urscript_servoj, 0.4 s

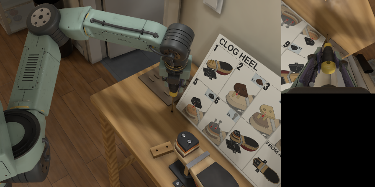R joints -66 110 75 113 -94 -100 77, 697 108 970, 21 28 -94, -82 57 -1, 32. Torso joints 605. Base. Camera 319 -461 1691, 28 60 -75, 91 -42 0
servoj([-1.1547, 1.9138, 1.3157, 1.9657, -1.6392, -1.7380, 1.3517])
rq_move(188)
set_torso([0.605])
set_base([0.000, 0.000, 0.0000])

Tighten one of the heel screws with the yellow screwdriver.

servoj([-1.1409, 1.8350, 1.2985, 1.7750, -1.8195, -1.7782, 1.4930])
rq_move(195)
